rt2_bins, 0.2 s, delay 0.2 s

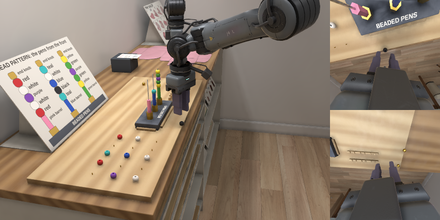R 300 -333 149, 0 0 -100, 22 -98 0, 26. L 220 38 79, 0 0 -100, -46 -89 0, 27. Base. Camera 65 935 502, 21 -88 -42, -98 -21 -4

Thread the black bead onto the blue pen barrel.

0 128 128 128 128 128 128 185 128 128 113 128 128 128 182 128 128 128
